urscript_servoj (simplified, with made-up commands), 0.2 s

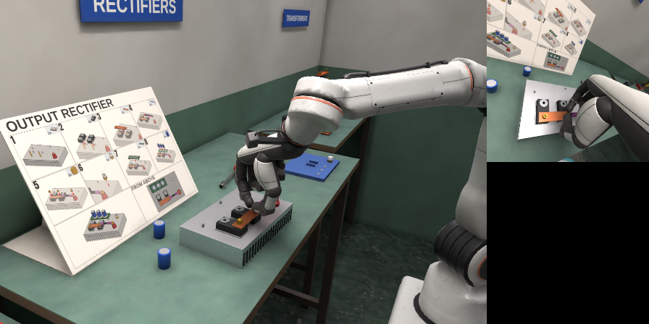R joints -46 -4 102 -64 91 58, 484 253 74, 1 0 -100, 85 -53 1, 0, tips 24 52 154, 26 81 157, 9 64 89, -14 60 79, -31 59 73. Torso joints 256. Base. Camera 155 951 476, 43 -83 -36, -87 -48 6
servoj([-0.7969, -0.0693, 1.7782, -1.1246, 1.5856, 1.0210])
rq_move(255)
set_thumb([0.024, 0.052, 0.154])
set_index([0.026, 0.081, 0.157])
set_middle([0.009, 0.064, 0.089])
set_ring([-0.014, 0.060, 0.079])
set_little([-0.031, 0.059, 0.073])
set_torso([0.256])
set_base([0.000, 0.000, 0.0000])

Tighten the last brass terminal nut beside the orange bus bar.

servoj([-0.7557, -0.1465, 1.8527, -1.0063, 1.3796, 0.8545])
rq_move(249)
set_thumb([0.024, 0.050, 0.154])
set_index([0.025, 0.083, 0.157])
set_middle([0.009, 0.064, 0.092])
set_ring([-0.014, 0.060, 0.080])
set_little([-0.030, 0.058, 0.074])
set_base([0.000, 0.000, 0.0003])
